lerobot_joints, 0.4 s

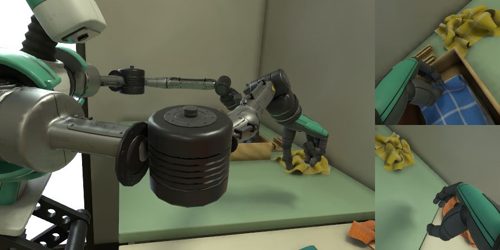R joints 103 37 -80 90 57 -68 48, 677 -97 117, 9 1 -100, 98 15 9, 45, tips 14 17 124, 24 77 125, 7 77 125, -10 40 66, -21 39 60. L joints 97 48 -81 75 67 -60 31, 709 282 45, -2 0 -100, -100 0 2, 0, tips 16 -44 121, 23 -58 125, 6 -57 124, -10 -43 57, -22 -42 51. Torso joints 139. Base. Camera 261 -688 377, 22 94 -26, 98 -21 4
{"right_j1.pos": 102.6, "right_j2.pos": 36.5, "right_j3.pos": -80.1, "right_j4.pos": 89.7, "right_j5.pos": 57.3, "right_j6.pos": -67.9, "right_j7.pos": 47.9, "right_grip.pos": 47, "right_thumb_x.pos": 14.5, "right_thumb_y.pos": 17.2, "right_thumb_z.pos": 124.3, "right_index_x.pos": 23.5, "right_index_y.pos": 76.7, "right_index_z.pos": 125.4, "right_middle_x.pos": 6.6, "right_middle_y.pos": 77.1, "right_middle_z.pos": 125.5, "right_ring_x.pos": -10.1, "right_ring_y.pos": 40.5, "right_ring_z.pos": 65.7, "right_little_x.pos": -21.2, "right_little_y.pos": 39.3, "right_little_z.pos": 59.5, "left_j1.pos": 97.3, "left_j2.pos": 47.7, "left_j3.pos": -80.8, "left_j4.pos": 74.6, "left_j5.pos": 66.7, "left_j6.pos": -60.0, "left_j7.pos": 30.6, "left_grip.pos": 0, "left_thumb_x.pos": 15.9, "left_thumb_y.pos": -44.3, "left_thumb_z.pos": 121.5, "left_index_x.pos": 23.0, "left_index_y.pos": -58.4, "left_index_z.pos": 124.5, "left_middle_x.pos": 6.0, "left_middle_y.pos": -56.5, "left_middle_z.pos": 124.2, "left_ring_x.pos": -10.4, "left_ring_y.pos": -42.6, "left_ring_z.pos": 56.5, "left_little_x.pos": -22.0, "left_little_y.pos": -41.8, "left_little_z.pos": 51.3, "t1.pos": 139.2, "forward.pos": 0.0, "left.pos": 0.0, "turn_left.pos": 0.0}

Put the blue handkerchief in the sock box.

{"right_j1.pos": 102.6, "right_j2.pos": 36.5, "right_j3.pos": -80.1, "right_j4.pos": 89.7, "right_j5.pos": 57.3, "right_j6.pos": -67.9, "right_j7.pos": 47.9, "right_grip.pos": 47, "right_thumb_x.pos": 14.6, "right_thumb_y.pos": 17.3, "right_thumb_z.pos": 124.3, "right_index_x.pos": 23.5, "right_index_y.pos": 76.5, "right_index_z.pos": 125.4, "right_middle_x.pos": 6.6, "right_middle_y.pos": 76.7, "right_middle_z.pos": 125.4, "right_ring_x.pos": -10.1, "right_ring_y.pos": 40.4, "right_ring_z.pos": 65.7, "right_little_x.pos": -20.8, "right_little_y.pos": 39.3, "right_little_z.pos": 59.5, "left_j1.pos": 97.0, "left_j2.pos": 49.3, "left_j3.pos": -80.6, "left_j4.pos": 77.4, "left_j5.pos": 65.3, "left_j6.pos": -59.0, "left_j7.pos": 32.4, "left_grip.pos": 21, "left_thumb_x.pos": 15.1, "left_thumb_y.pos": -30.0, "left_thumb_z.pos": 124.2, "left_index_x.pos": 23.7, "left_index_y.pos": -63.3, "left_index_z.pos": 125.7, "left_middle_x.pos": 6.1, "left_middle_y.pos": -64.1, "left_middle_z.pos": 125.3, "left_ring_x.pos": -10.3, "left_ring_y.pos": -40.8, "left_ring_z.pos": 64.3, "left_little_x.pos": -21.3, "left_little_y.pos": -38.8, "left_little_z.pos": 60.0, "t1.pos": 139.2, "forward.pos": -0.1, "left.pos": 0.1, "turn_left.pos": 0.0}
